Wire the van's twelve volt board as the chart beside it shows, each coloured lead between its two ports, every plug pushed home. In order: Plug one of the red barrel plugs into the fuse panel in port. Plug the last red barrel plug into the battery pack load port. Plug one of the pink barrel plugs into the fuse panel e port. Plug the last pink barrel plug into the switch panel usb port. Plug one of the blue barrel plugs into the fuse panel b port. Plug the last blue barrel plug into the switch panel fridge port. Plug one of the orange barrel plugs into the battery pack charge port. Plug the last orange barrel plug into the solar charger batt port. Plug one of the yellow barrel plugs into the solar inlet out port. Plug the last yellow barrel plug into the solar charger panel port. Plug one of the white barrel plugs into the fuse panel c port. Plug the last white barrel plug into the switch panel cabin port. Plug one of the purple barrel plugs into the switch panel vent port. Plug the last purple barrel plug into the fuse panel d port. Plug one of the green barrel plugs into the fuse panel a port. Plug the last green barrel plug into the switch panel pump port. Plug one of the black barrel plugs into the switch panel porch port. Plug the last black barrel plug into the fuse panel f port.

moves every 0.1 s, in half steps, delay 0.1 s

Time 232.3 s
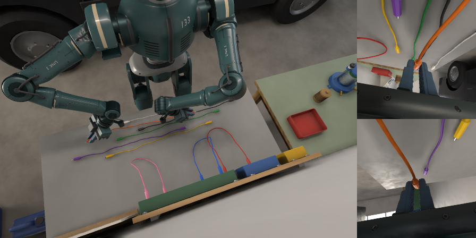C567 R409722318440571462552498415011e379645338 L528724356567571520470501596012e557644346

R605466483499474498500e572506436 L570474469500532500500
R609468485499474498500e583496431 L568476470502532499500
R608470486499472498500e595482433 L567478471502532499500
R608470486499472498500e606466437 L566480469500532500500
R609470488497472497500e608460445 L563480469500532500500
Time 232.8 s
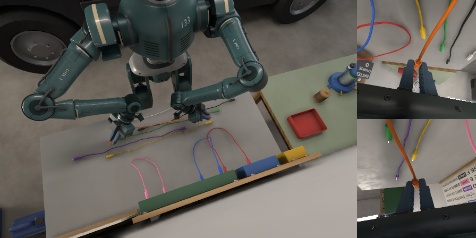C567 R440712313454571446574496432011e399645321 L549717346571571497503501600012e571632348

R609470488497472497500e605458458 L561482470501530502500
R608472489497472497500e595460468 L561482470501530502500
R609470488499472496500e596454478 L561480468501530502500e565472538
R612470488499472496500e587462486 L561480468500532500500e579488549
R612470488500472497500 L561482468500532500500e585502560
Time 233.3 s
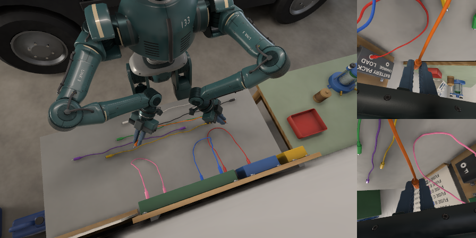C567 R466705310469570436587494451011e426634310 L564712339567571479529502596012e585621355

R609470488500472497500 L563486469501534502500e587504571
R609468488499470496500 L563486469501534502500e587502581
R610470490497470497500 L564488471500532500500e582508588
R610470490497470497500 L564490471500532500500e575514594
R612468488500472497500 L562494472500534500500e564520597
